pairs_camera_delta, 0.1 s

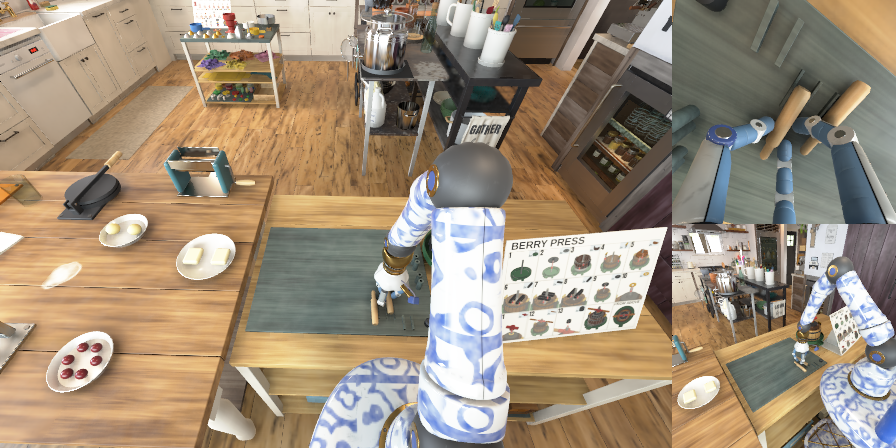R 151 211 852, 0 68 74, -100 -1 1, 25, tips 0 -21 147, 17 10 147, -17 11 147. Base. Camera 795, 0 -68 -74

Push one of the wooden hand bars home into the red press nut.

position x=+0 y=+0 z=+0 grip=-2 thumb thumb_x=+0 thumb_y=-1 thumb_z=+0 index index_x=-5 index_y=-3 index_z=+0 middle middle_x=-1 middle_y=+0 middle_z=-1 | base forward=+0 left=+0 turn_left=+0.0
